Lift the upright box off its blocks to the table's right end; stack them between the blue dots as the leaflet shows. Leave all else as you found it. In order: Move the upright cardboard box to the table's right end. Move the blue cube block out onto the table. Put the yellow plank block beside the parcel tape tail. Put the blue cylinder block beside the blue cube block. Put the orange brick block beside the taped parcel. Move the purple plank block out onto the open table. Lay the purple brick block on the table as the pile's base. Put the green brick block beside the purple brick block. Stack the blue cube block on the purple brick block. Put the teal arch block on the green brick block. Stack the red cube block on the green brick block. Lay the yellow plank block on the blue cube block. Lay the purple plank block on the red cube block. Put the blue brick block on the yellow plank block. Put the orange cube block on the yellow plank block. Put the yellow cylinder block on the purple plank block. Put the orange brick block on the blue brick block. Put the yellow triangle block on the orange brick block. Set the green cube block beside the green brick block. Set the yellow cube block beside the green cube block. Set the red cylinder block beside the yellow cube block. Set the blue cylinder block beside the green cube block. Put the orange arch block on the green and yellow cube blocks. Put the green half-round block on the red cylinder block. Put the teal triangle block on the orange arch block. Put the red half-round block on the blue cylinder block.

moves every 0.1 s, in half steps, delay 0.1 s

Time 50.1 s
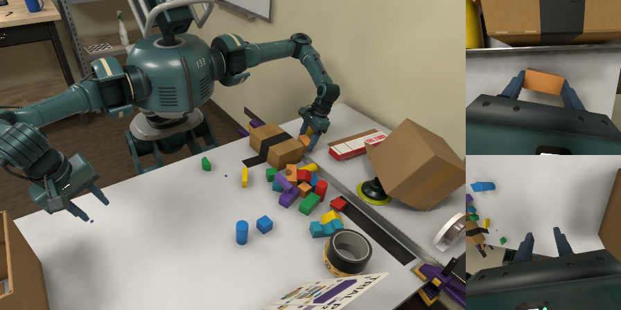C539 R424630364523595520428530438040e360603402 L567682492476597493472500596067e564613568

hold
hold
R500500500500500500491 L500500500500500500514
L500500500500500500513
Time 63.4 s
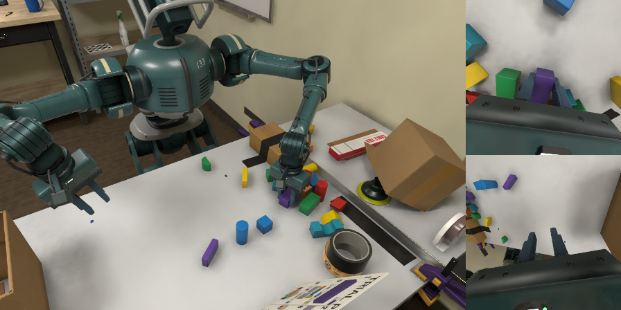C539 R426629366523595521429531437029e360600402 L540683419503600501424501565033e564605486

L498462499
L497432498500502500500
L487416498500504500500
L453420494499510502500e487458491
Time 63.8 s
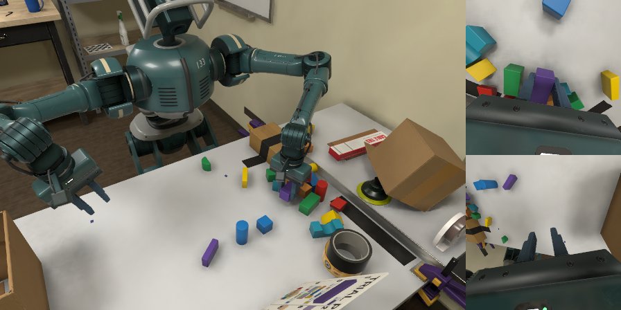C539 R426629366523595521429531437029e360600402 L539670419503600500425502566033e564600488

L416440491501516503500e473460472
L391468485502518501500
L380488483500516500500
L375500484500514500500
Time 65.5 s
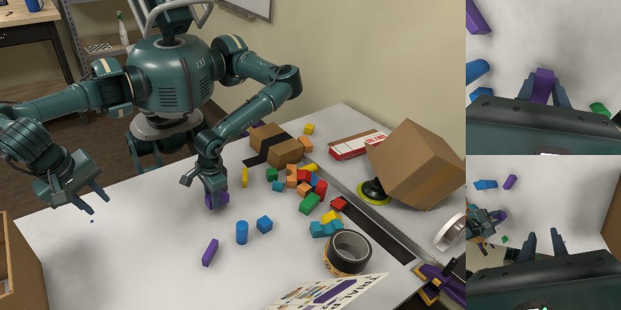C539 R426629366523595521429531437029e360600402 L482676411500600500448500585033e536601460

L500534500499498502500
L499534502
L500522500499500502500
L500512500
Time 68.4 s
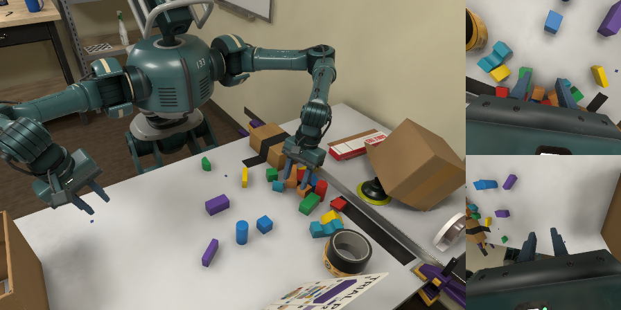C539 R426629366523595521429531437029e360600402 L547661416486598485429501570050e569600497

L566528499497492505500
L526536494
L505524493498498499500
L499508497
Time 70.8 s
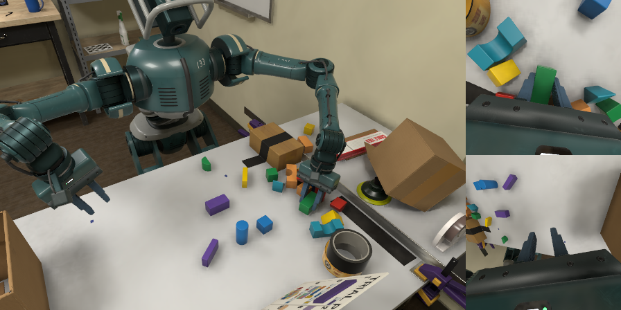C539 R426629366523595521429531437029e360600402 L556679413485597481425501566033e570610497

L497414501
L473416496500504500500e497460498
L440434492502506501500e490462486
L404466487503510499500e483474469
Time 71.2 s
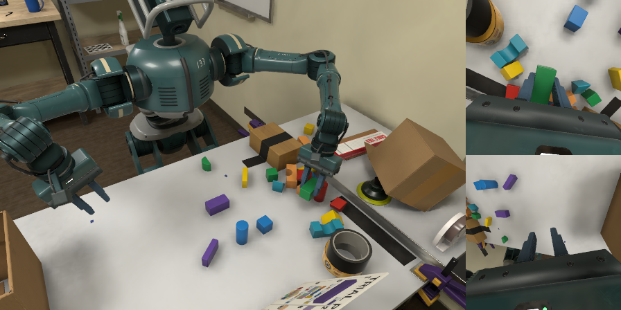C539 R426629366523595521429531437029e360600403 L550663412485597481427501568033e569602497

L380492483500512500500e477488455
L369508482500512500500e474494450
L366510483499512502500e468498444
L366510483499512502500e458494434
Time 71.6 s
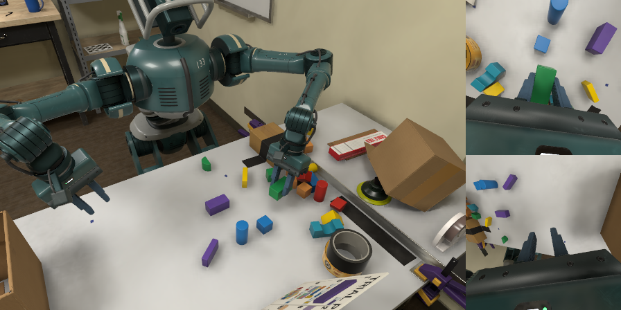C539 R426629366523595521429531437029e360600402 L524663409483597483433501574033e564600487

L367510481501512503500
L367510481502512501500
L369510482500512500500
L367510481499514502500e430500432
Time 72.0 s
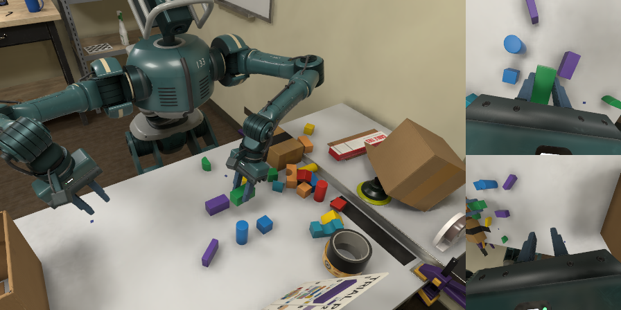C539 R426629366523595521429531437029e360600403 L500665405481597485438500579033e556600476

L370510481499514502500
L379518482500512500500
L389532484500510500500
L422544490499506502500
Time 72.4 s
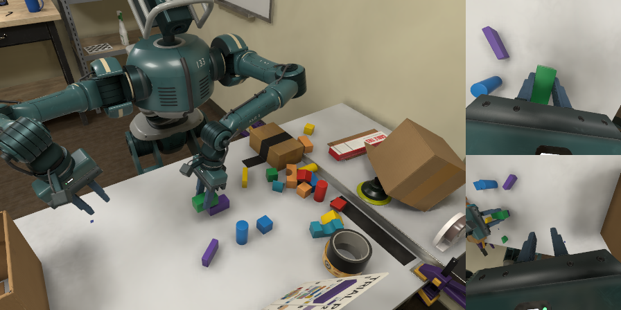C539 R426629366523595521429531437029e360600403 L473668402480597487446500584033e540601462

L463548494e471524482
L490534498e488516492
L498514499e495504497
hold
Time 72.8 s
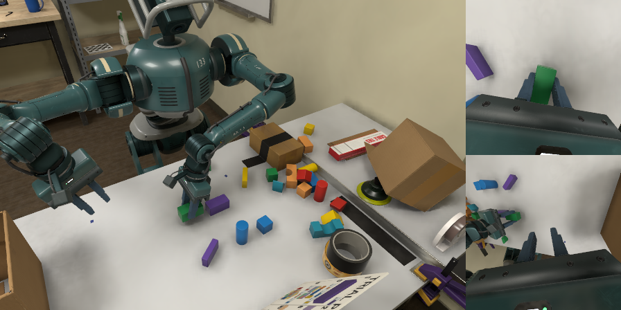C539 R426629366523595521429531437029e360600403 L465676400479597486447500585033e532606457

L502500501500502500500
hold
hold
L500518500
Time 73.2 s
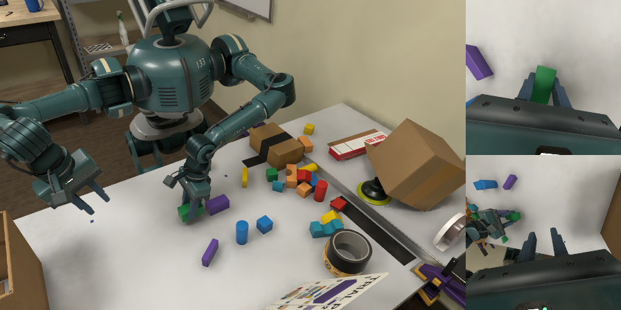C539 R426629366523595521429531437029e360600403 L465676401479597487448501585033e532606457

L500534500502498501500
L500534500
L502522501
L501512503
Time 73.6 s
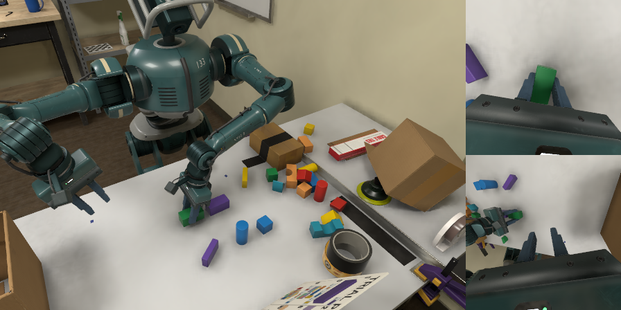C539 R426629366523595521429531437029e360600402 L465681401478597487447500585033e532610457

L500504500
L500502500
hold
L500502500499500502517
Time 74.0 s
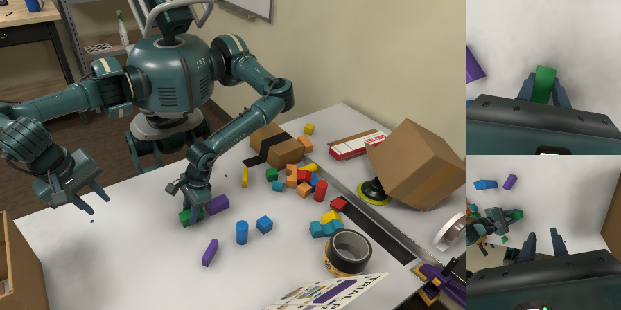C539 R426629366523595521429531437029e360600402 L465682401479597487447500585033e531610457

hold
hold
hold
L500496500
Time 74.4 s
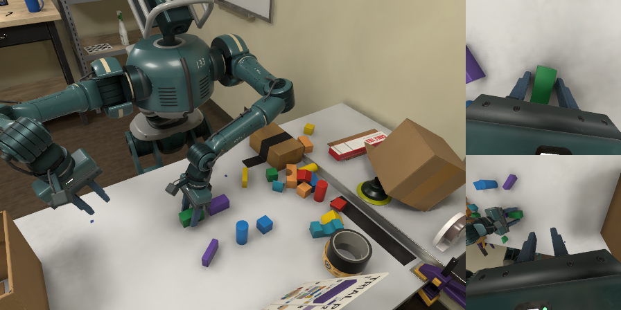C539 R426629366523595521429531437029e360600403 L465683401478597487447500585050e532610457

L503480502
L511458505
L524434504501500498500
L539424503503500495500e522450518
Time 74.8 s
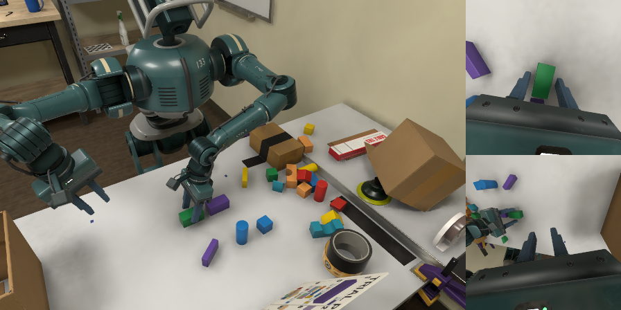C539 R426629366523595521429531437029e360600403 L467677401478597487447500585050e533608458

L572438494506498492500
L602462486508496488500
L620474481509496487500
L622478482510496485500
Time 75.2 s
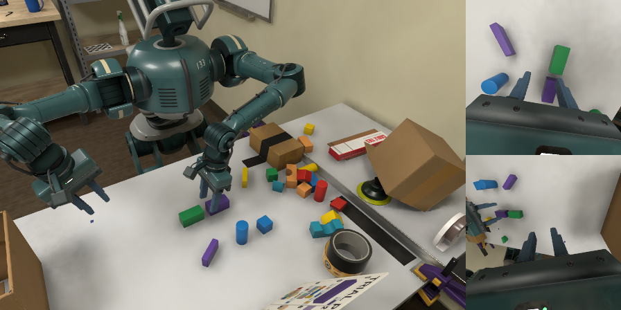C539 R426629366523595521429531437029e360601402 L484665400485598490446500584050e539601462

L619478483510496485500e519484515
L619480483509496487500e514484512
L615490482507496486500e509490508
L601506485506496487500
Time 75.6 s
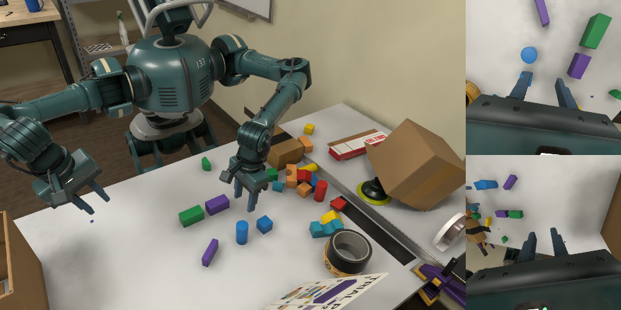C539 R426629366523595521429531437029e360600402 L509661396494600497443499582050e544598466

L566522489504498491500
L532534496503498495500
L509526497
hold
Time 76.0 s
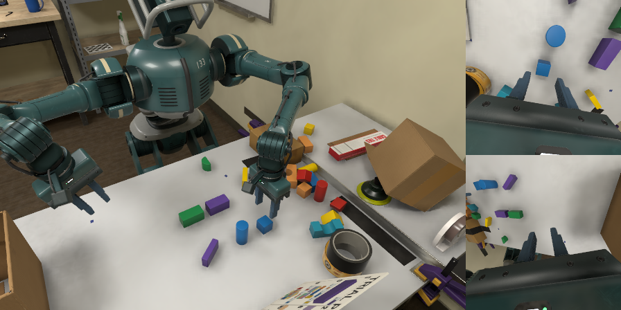C539 R426629366523595521429531437029e360600403 L521666394500600500442500581050e544601466

hold
hold
L497526501499500497500
L494552501499502494500
L496566502
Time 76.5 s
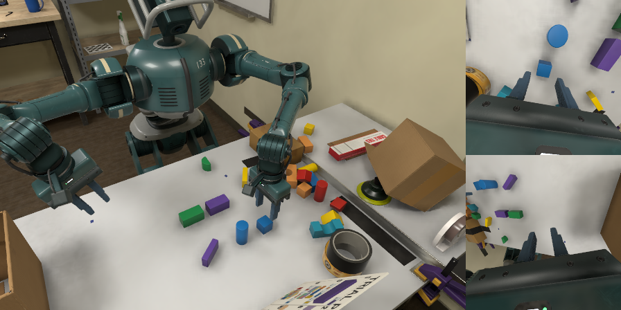C539 R426629366523595521429531437029e360600403 L521670394502600500442501581050e544604465

L500560500
L500550500e496524495
L500538500e495514494
L498520499
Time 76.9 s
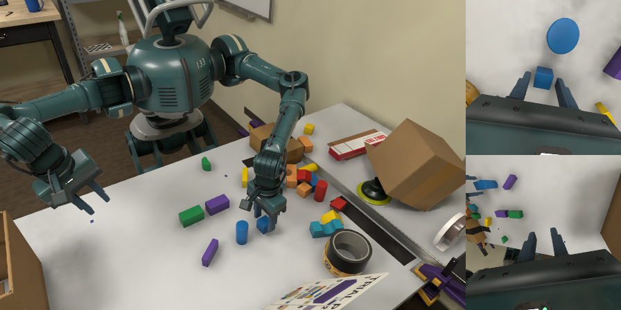C539 R426629366523595521429531437029e360600403 L520681394503600500442502582050e543609464

hold
hold
hold
L502500501500498500460
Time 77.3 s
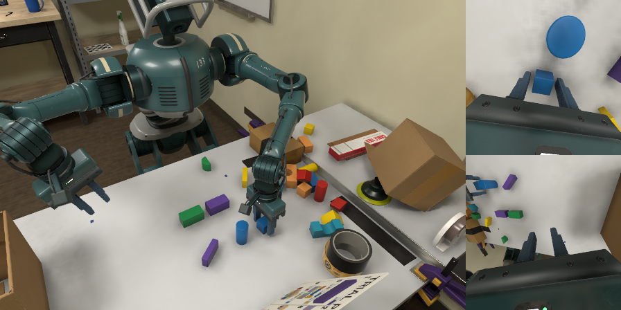C539 R426629366523595521429531437029e360600403 L520683394503600500443502582050e543609464

L500500500500498500460
L500500500500500500460
L500500500500500500465
hold
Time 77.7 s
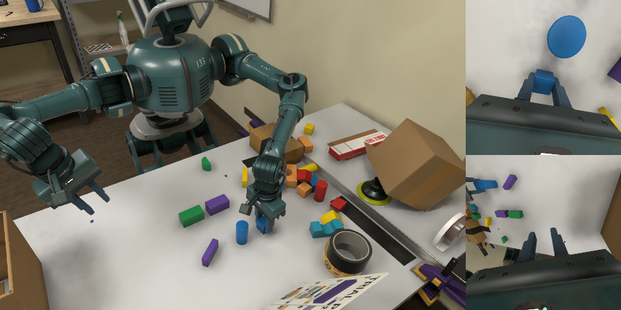C539 R426629366523595521429531437029e360600403 L520683394503600500442502582033e543609464

hold
L500490500
L500476500502500501500
L495456504
L484438513
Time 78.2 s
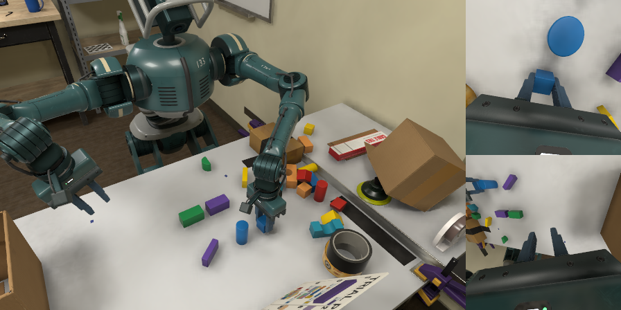C539 R426629366523595521429531437029e360600403 L520681394502600500442501581033e543608464

L461434529500502500500
L434446547500504500500e510456514
L414458557502506501500e504458512
L408460563502506501500e499460509
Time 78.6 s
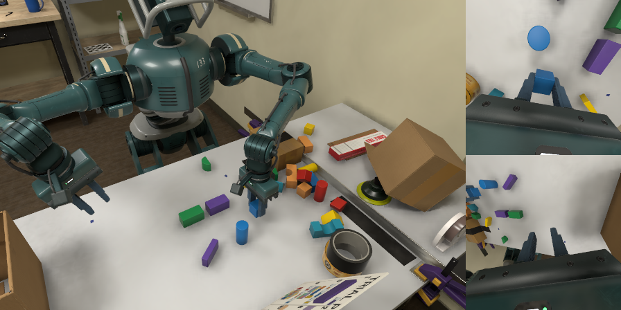C539 R426629366523595521429531437029e360600403 L513669400502600500443501582033e545600466

L412470561501506503500e493468503
L416486558502506501500
L436510543502504501500
L462528523
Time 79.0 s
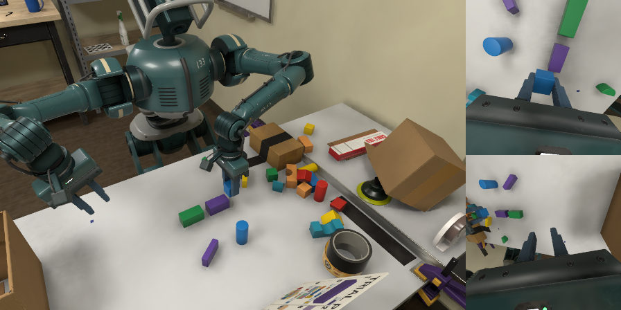C539 R426629366523595521429531437029e360600402 L492663413502600500447501585033e543594466

L487532508
hold
L500504500
hold
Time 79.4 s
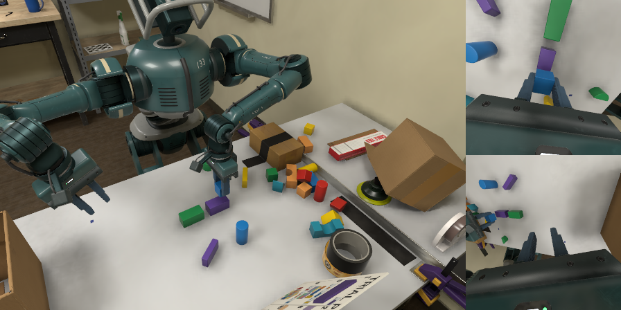C539 R426629366523595521429531437029e360600402 L489668415501600500447500585033e543596466

hold
L500518500498500503500
L498536499497502505500
L500538500
L500524500499500502500
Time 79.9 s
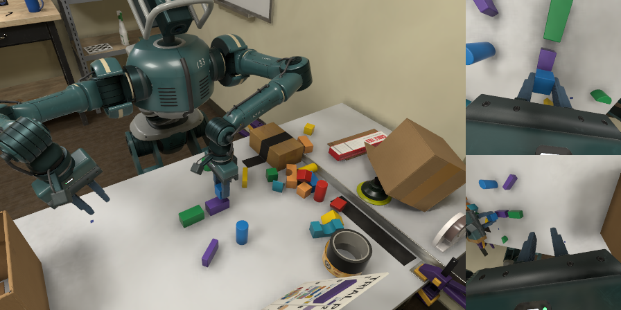C539 R426629366523595521429531437029e360600402 L489672415499600499448500585033e544599466

L500512500
hold
hold
L500502500500500500540
